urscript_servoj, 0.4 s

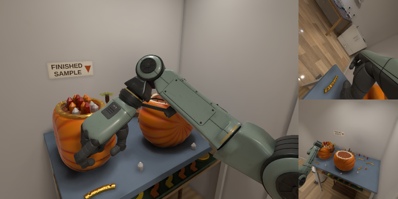R joints -2 10 108 39 -96 -79, 555 149 126, 28 4 -96, 3 100 5, 27, tips 22 25 128, 22 88 130, 8 53 90, -14 49 80. Torso joints 699. Base. Camera 220 336 414, 64 -70 -31, -73 -68 2
servoj([-0.0385, 0.1704, 1.8883, 0.6756, -1.6795, -1.3826])
rq_move(195)
set_thumb([0.022, 0.025, 0.128])
set_index([0.022, 0.088, 0.130])
set_middle([0.008, 0.053, 0.090])
set_ring([-0.014, 0.049, 0.080])
set_torso([0.699])
set_base([0.000, 0.000, 0.0000])

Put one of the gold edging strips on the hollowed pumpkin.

servoj([0.0010, 0.2564, 1.5853, 0.8132, -1.7172, -1.9115])
set_index([0.022, 0.089, 0.130])
set_middle([0.008, 0.053, 0.089])
set_ring([-0.014, 0.048, 0.080])
